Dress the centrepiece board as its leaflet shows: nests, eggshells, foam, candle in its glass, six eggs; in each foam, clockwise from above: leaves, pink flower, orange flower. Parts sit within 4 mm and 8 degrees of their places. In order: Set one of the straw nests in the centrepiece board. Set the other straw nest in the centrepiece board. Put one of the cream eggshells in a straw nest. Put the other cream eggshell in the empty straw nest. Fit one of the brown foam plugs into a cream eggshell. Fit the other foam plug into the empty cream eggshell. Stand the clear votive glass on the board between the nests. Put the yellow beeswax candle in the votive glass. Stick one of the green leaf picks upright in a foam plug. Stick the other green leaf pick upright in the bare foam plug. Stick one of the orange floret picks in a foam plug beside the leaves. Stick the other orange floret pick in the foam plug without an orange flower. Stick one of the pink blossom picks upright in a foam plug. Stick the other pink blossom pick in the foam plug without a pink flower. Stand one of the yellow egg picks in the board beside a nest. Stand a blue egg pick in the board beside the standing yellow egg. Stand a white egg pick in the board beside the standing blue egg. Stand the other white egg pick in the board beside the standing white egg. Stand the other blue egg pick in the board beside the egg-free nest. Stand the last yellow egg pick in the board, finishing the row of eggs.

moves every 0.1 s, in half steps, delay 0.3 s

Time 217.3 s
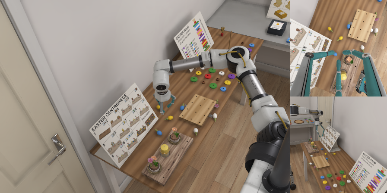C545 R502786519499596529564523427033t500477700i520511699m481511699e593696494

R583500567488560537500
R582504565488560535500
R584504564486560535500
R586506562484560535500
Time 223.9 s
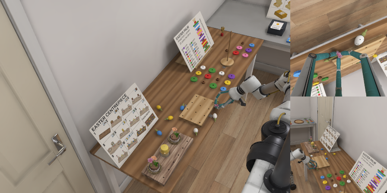C545 R585839561444580521417447484013t500488698i514508700m490504699e650719480

R465428510i493494497
R440432519m504501499
R417446527
R400462532
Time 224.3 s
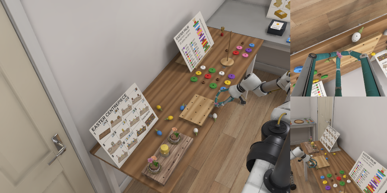C545 R583830562444580522417447484014t500488699i514508700m490505699e653717478

R392476535
R391484536
R392490535t500503499m504502499
R392494535
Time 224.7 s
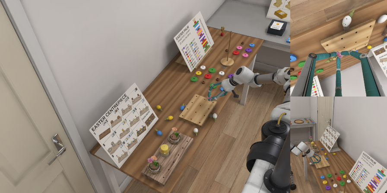C545 R567823568444580521417447484014t500487699i514508699m490505699e646718483

R394500535
R392506535
R398516534
R402532531i493493497
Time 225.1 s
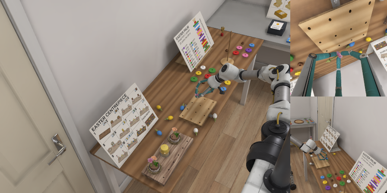C545 R547823575444580521417446484013t500488699i514508699m491506699e630722490

R421548524
R442560514
R469560508
R486548500m502501500
